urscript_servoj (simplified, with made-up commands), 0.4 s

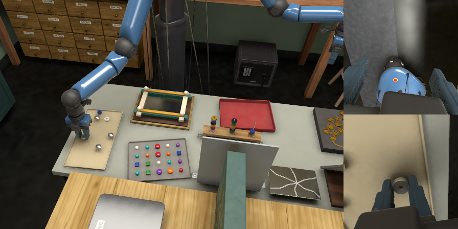R joints 70 25 60 0 -85 -29, 261 -700 28, 1 0 -100, -65 -76 0, 25. L joints 35 36 66 1 -102 0, 547 527 170, 0 0 -100, 57 -82 0, 94. Torso joints 826. Base. Camera 1187 -816 1078, -58 36 -73, 53 85 0
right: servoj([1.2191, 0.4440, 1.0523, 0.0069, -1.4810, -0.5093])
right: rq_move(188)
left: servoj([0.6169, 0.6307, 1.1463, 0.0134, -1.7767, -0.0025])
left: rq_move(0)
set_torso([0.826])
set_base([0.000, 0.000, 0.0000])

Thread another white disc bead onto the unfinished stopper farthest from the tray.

right: servoj([1.0935, 0.3058, 1.3974, 0.0051, -1.6885, -0.3822])
right: rq_move(210)
set_base([0.000, 0.000, 0.0002])
